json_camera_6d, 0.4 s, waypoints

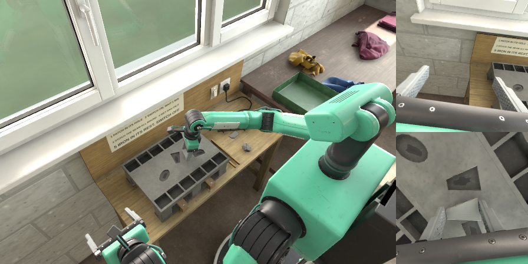R -53 95 1234, -20 68 71, -27 -73 63, 57. L -246 260 752, -64 -23 74, 74 -45 50, 110. Base. Camera 1155, 3 -65 -76
{"right": {"position": [-0.053, 0.095, 1.234], "rotation": [-0.943, 0.062, -0.326, -0.265, -0.730, 0.629], "gripper": 0.057}, "left": {"position": [-0.246, 0.260, 0.752], "rotation": [-0.216, -0.865, -0.452, 0.741, -0.447, 0.501], "gripper": 0.110}, "base": [0.000, 0.000, 0.000]}

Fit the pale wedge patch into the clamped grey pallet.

{"right": {"position": [-0.097, 0.104, 1.236], "rotation": [-0.934, 0.081, -0.347, -0.294, -0.727, 0.621], "gripper": 0.053}, "left": {"position": [-0.247, 0.260, 0.753], "rotation": [-0.216, -0.866, -0.452, 0.741, -0.446, 0.501], "gripper": 0.110}, "base": [0.000, 0.000, 0.000]}
